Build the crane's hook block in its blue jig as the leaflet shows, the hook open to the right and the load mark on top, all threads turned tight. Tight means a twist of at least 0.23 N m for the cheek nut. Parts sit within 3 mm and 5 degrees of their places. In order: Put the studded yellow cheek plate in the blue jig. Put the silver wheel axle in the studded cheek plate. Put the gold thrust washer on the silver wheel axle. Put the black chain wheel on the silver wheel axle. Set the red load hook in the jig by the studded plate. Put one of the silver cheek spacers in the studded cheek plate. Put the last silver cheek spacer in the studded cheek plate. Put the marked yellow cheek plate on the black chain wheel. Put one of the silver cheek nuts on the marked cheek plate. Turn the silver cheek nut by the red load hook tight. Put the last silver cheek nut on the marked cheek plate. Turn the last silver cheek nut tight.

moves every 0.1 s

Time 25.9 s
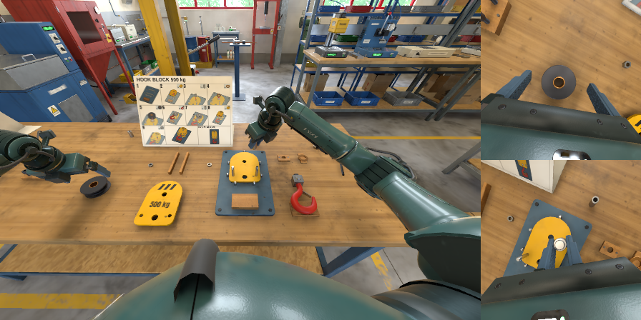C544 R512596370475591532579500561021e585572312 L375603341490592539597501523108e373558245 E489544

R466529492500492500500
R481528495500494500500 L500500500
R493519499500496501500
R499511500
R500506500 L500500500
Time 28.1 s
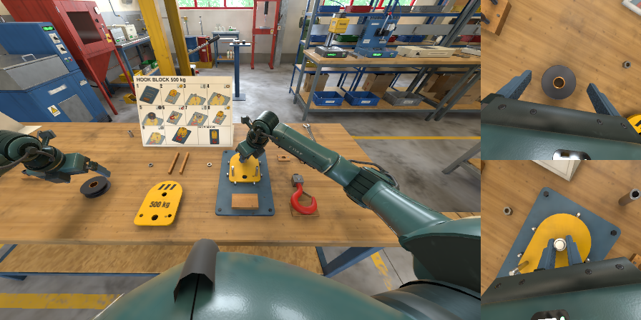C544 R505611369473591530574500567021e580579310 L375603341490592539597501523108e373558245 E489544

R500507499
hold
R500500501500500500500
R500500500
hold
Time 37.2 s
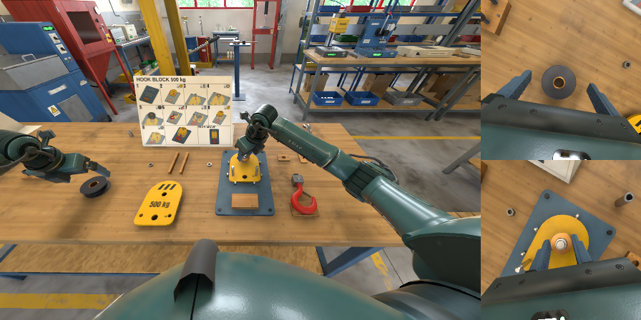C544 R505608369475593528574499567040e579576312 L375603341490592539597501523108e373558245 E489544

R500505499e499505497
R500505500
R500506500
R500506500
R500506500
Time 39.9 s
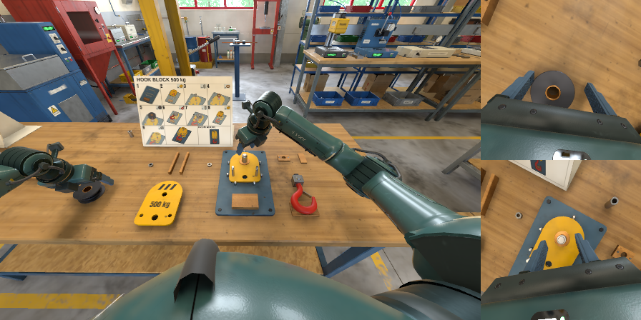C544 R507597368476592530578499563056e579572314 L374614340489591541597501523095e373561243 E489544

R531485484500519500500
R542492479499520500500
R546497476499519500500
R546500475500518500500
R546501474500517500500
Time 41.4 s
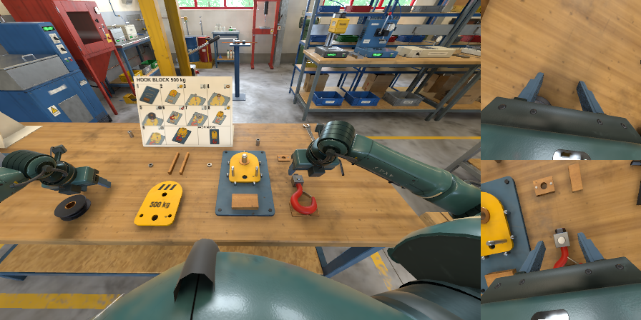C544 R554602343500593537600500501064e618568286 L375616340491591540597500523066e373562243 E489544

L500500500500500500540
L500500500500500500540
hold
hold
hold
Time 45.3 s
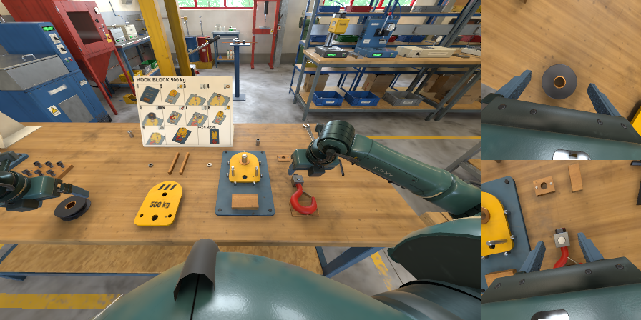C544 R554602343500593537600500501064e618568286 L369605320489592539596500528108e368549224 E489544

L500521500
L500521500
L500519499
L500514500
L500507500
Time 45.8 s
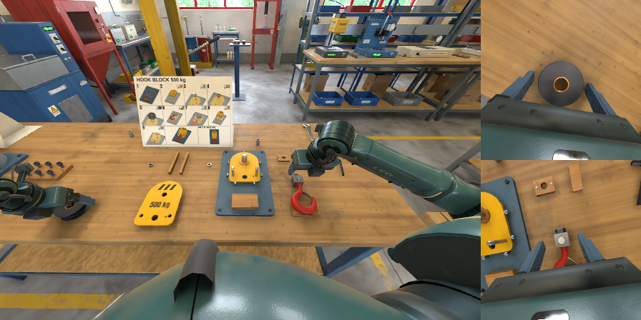C544 R554602343500593537600500501064e618568286 L369615320489592538596500528098e369552225 E489544

hold
hold
L500500500500500500468
hold
hold
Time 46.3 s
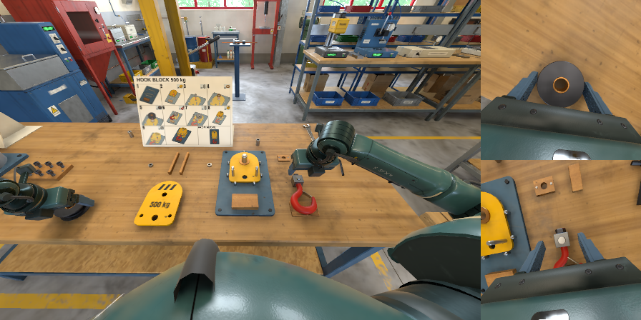C544 R554602343500593537600500501064e618568286 L370616320489592538596500528082e369552226 E489544

hold
hold
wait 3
L500490500500501500500
L502478500500503500500
L506461504501507500500
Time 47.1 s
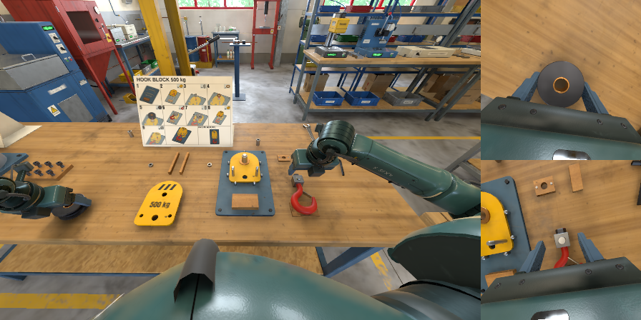C544 R554602343500593537600500501064e618568286 L370613320490592538596500526078e369551225 E489544

L514451505500510500500
L527454511500511500500
L540466515500511500500
L549481519501510500500
L553491520501509500500
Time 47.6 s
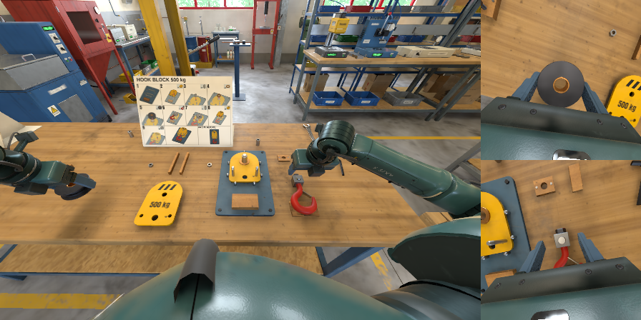C544 R554602343500593537600500501064e618568286 L386594326497592539600500508078e369552232 E489544

L554496520500508500500e508515535
L554497519500508500500
L554497519501508500500
L554498519501508499500
L553498519501508499500
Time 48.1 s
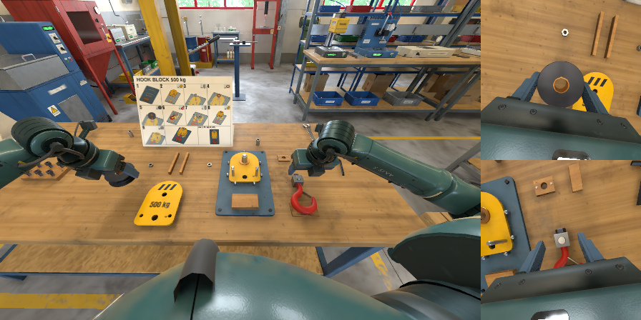C544 R554602343500593537600500501064e618568286 L414594336503592539600500493078e376560251 E489544

L553498519501509500500
L554498519500508500500
L554497519500508500500
L553497518501508500500
L553498518501508500500
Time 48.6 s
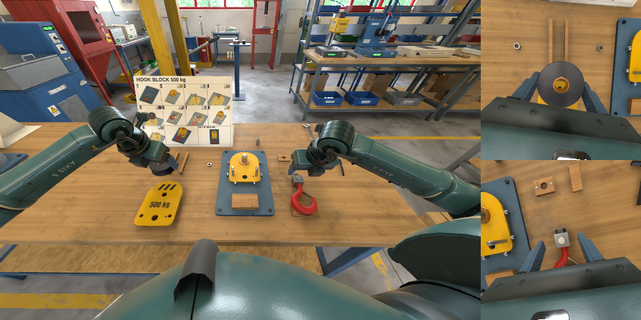C544 R554602343500593537600500501064e618568286 L443594346509592539598500478078e389565272 E489544

L553498518500508499500
L553498518500508500500
L553497519501508500500
L553497518501508500500
L553497518501508499500
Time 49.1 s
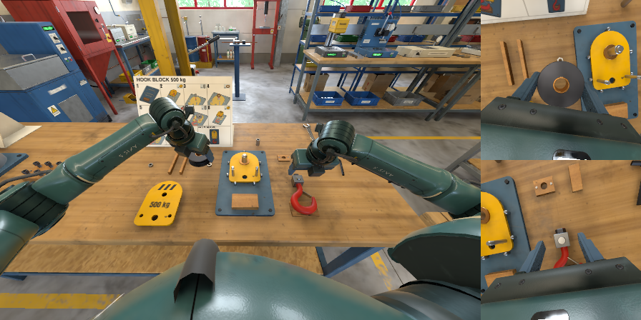C544 R554602343500593537600500501064e618568286 L471594356514592537593500464078e409565289 E489544

L553498518501509499500
L553498518501509500500
L552498518500508500500
L551500518500509500500
L546503516501510500500
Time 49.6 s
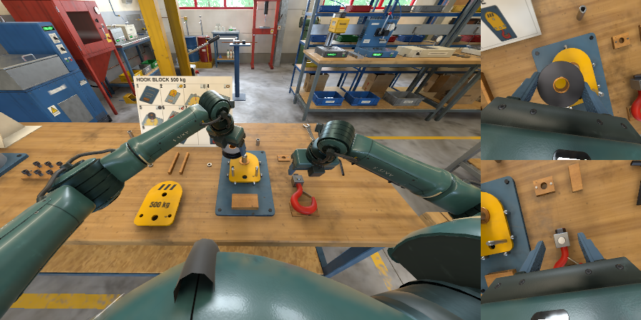C544 R554602343500593537600500501064e618568286 L500595366520592533586500449078e434560299 E489544

L530506510501507499500
L514507505501504499500
L504506502500503499500
L502503501
L502501500
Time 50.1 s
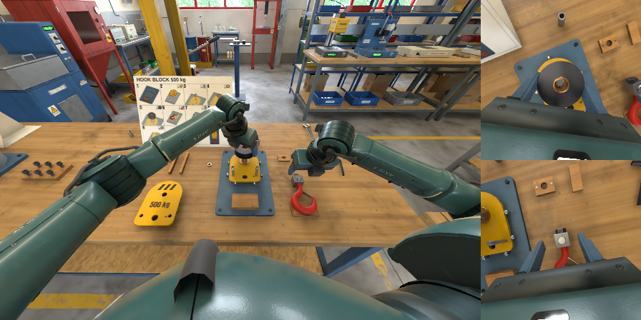C544 R554602343500593537600500501064e618568286 L509598369524592532582499442078e443560300 E489544

hold
hold
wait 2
L500499499
L499501499500500501500
L499503499
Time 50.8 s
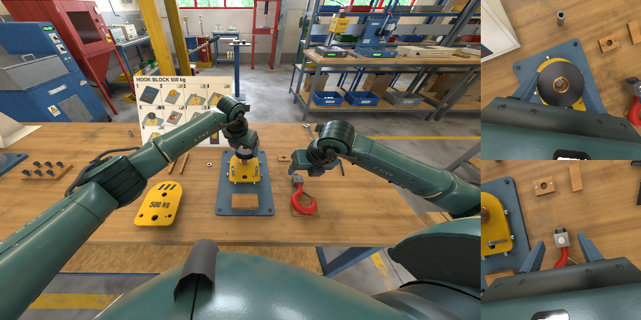C544 R554602343500593537600500501064e618568286 L509600369523592532582499442078e443560300 E489544

L499504499
L500504499
L500504499
L500503499
L500503500
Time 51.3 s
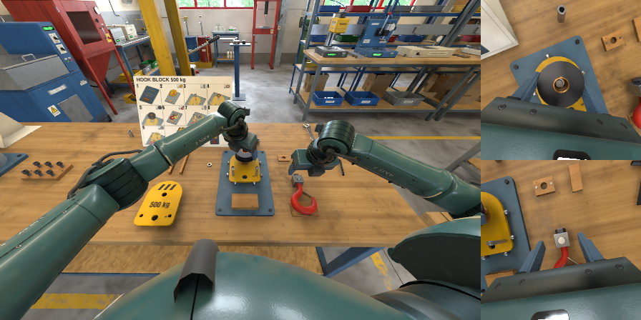C544 R554602343500593537600500501064e618568286 L509603369523592532582500442078e443561299 E489544

L499504500
L499507500
L499509500500500500500
L499511499
L499498500499500500500
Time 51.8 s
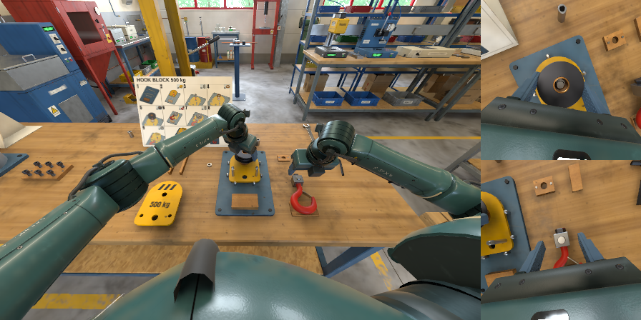C544 R554602343500593537600500501064e618568286 L508605369522592532582501442078e443563299 E489544

L501488500
hold
hold
hold
L500498500
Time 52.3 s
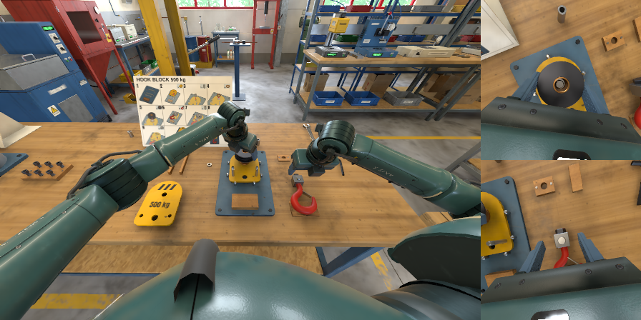C544 R554602343500593537600500501064e618568286 L509603369523592532582500442078e443561299 E489544

L500498499500500500500
L500499499
L500501499
L500502499
L500501500
L500500500
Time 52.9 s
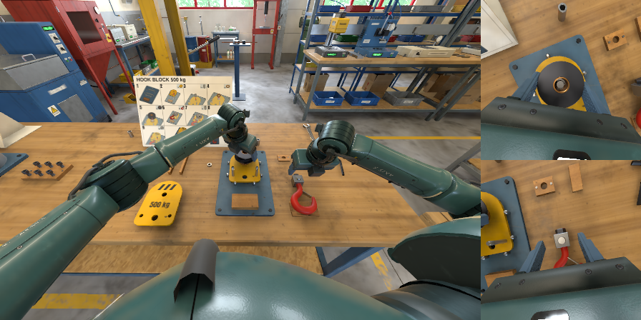C544 R554602343500593537600500501064e618568286 L509604369523592532582500442078e443562299 E489544

L500501499
L500501499
L500501499
L500502499
L500502499
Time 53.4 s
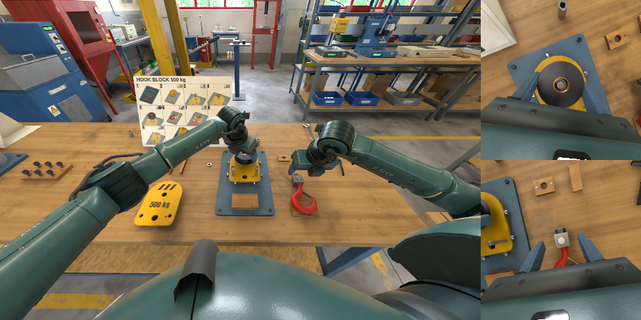C544 R554602343500593537600500501064e618568286 L509606369523592532582500442078e443563299 E489544

L500502499
L500502499
hold
L501500499
L501500499
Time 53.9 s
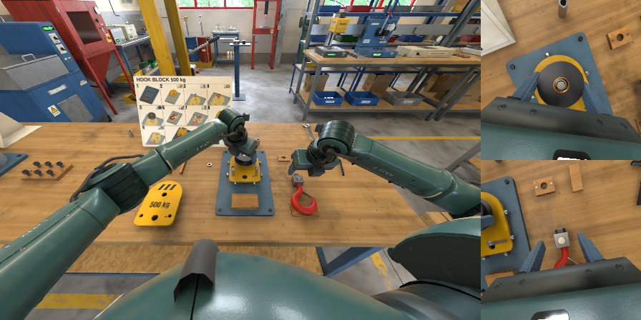C544 R554602343500593537600500501064e618568286 L509608369523592533582500442078e443563298 E489544

L500500499
L500500499
L500500499
L500500499
L500500499
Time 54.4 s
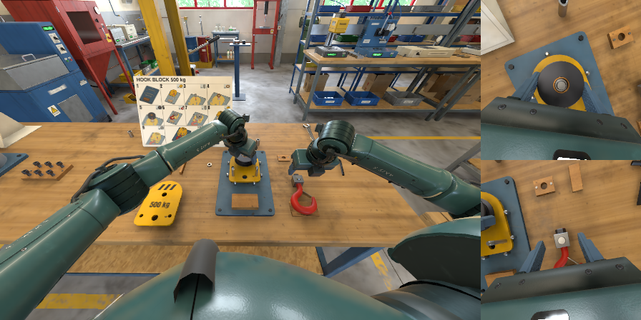C544 R554602343500593537600500501064e618568286 L509609369523592533582500442078e443564298 E489544

L500500499
L500500499
L500500499
L500500499
L500500499
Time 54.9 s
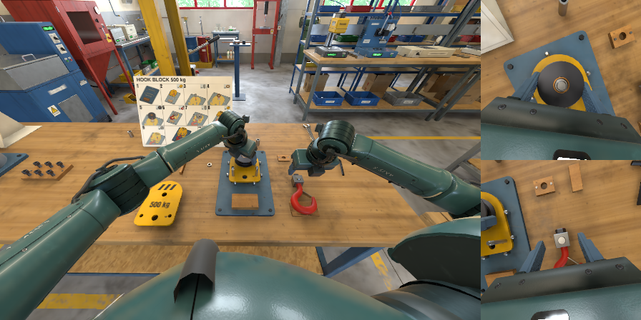C544 R554602343500593537600500501064e618568286 L509609369523592533582500442078e443564298 E489544

L500501499
hold
L500502499
hold
L501502499
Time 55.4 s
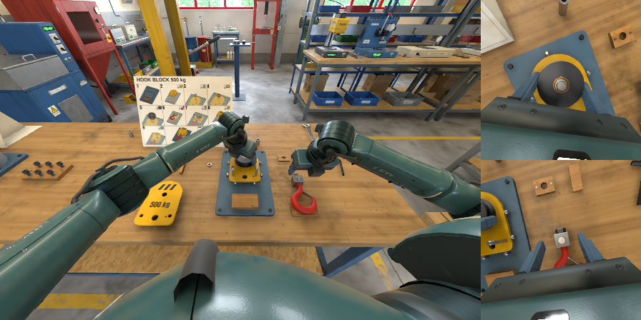C544 R554602343500593537600500501064e618568286 L509610369523592533582500442078e443565298 E489544

L501501499
L500501500
hold
L499501500499499501500
hold
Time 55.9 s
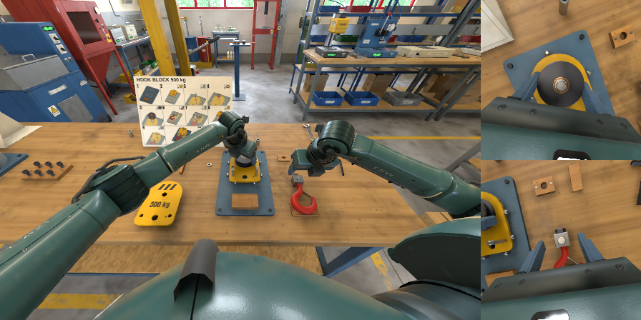C544 R554602343500593537600500501064e618568286 L508610369523592532582500443078e443564298 E489544

L500500500
L500500500500499500500
L500501500
L500501500501500499500
L500502500
